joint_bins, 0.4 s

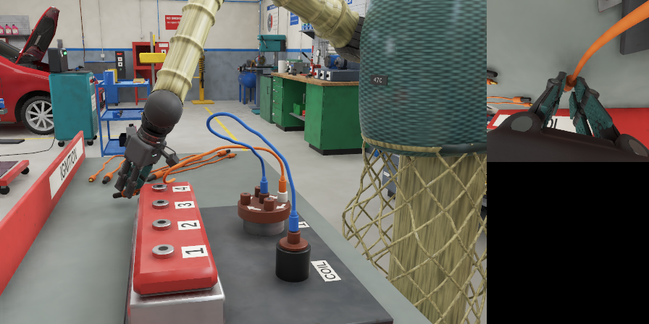R joints 117 0 18 85 -73 -45 -57, 886 -163 52, 27 -42 -87, 83 55 0, 18. Torso joints 730. Base. Camera 1170 864 384, -50 -83 -25, -86 52 0

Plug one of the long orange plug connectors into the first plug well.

145 139 144 127 151 109 104 0 128 128 128 128
